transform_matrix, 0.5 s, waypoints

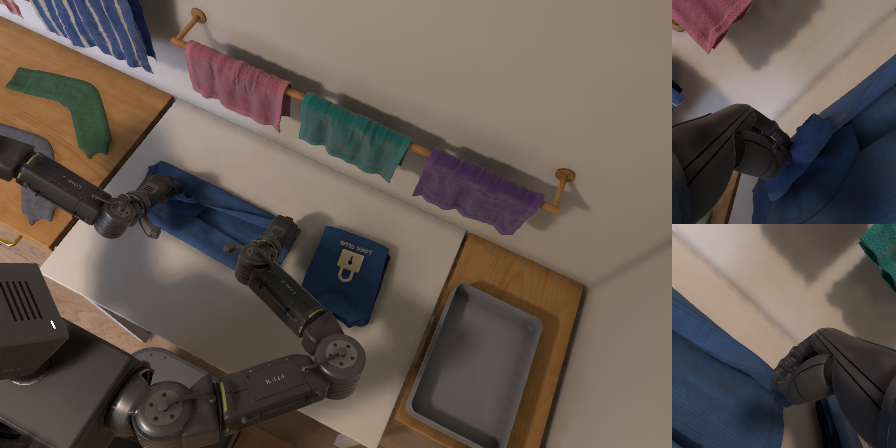R 559 -157 836, 35 0 -94, 94 0 35, 0, tips 15 37 102, 17 49 106, 4 46 105, -11 40 102, -23 42 92. L 510 128 855, 35 0 -94, -94 0 -35, 0, tips 12 -43 100, 18 -50 105, 2 -49 104, -10 -45 102, -23 -46 91. Base. Camera 107 -426 1999, 41 12 -90, 44 -90 8
right matrix: 0.003 0.937 0.349 0.559 1.000 -0.003 -0.002 -0.157 -0.001 0.349 -0.937 0.836; gripper: 0.000; thumb: 0.015 0.037 0.102; index: 0.017 0.049 0.106; middle: 0.004 0.046 0.105; ring: -0.011 0.040 0.102; little: -0.023 0.042 0.092
left matrix: 0.000 -0.937 0.350 0.510 -1.000 -0.001 -0.001 0.128 0.001 -0.350 -0.937 0.855; gripper: 0.000; thumb: 0.012 -0.043 0.100; index: 0.018 -0.050 0.105; middle: 0.002 -0.049 0.104; ring: -0.010 -0.045 0.102; little: -0.023 -0.046 0.091
base: 0.000 0.000 0.000

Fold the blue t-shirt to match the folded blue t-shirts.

right matrix: 0.003 0.931 0.366 0.557 1.000 -0.003 -0.001 -0.156 0.000 0.366 -0.931 0.830; thumb: 0.017 0.061 0.088; index: 0.016 0.028 0.097; middle: 0.004 0.038 0.101
left matrix: 0.000 -0.930 0.367 0.508 -1.000 0.000 0.002 0.129 -0.002 -0.367 -0.930 0.841; thumb: 0.017 -0.061 0.089; index: 0.017 -0.032 0.097; middle: 0.003 -0.042 0.101; little: -0.023 -0.046 0.092
